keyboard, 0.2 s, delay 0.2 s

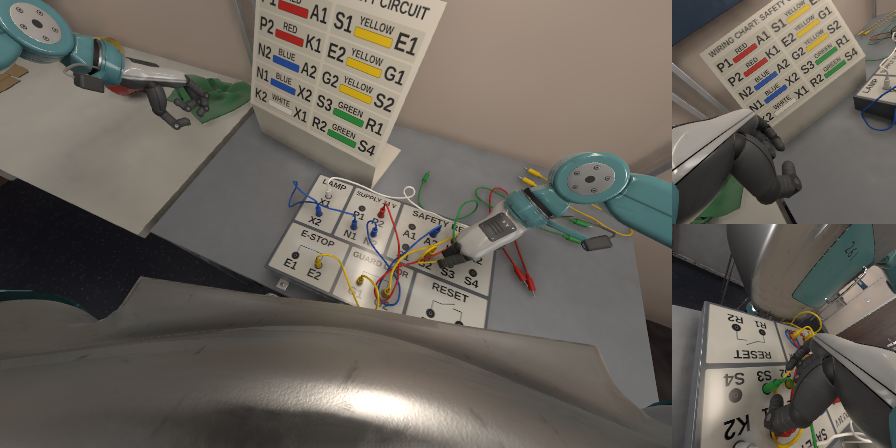R 245 441 138, -1 100 -1, -93 -1 -37, 26, tips 15 19 109, 16 76 109, 6 43 70. L -310 346 422, 14 98 -11, -62 1 -78, 10, tips 18 -29 106, 18 -65 107, 7 -43 74. Base. Camera 1354, 0 90 44, 100 0 0

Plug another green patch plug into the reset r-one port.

R> d2 r24 w24 e5 z6
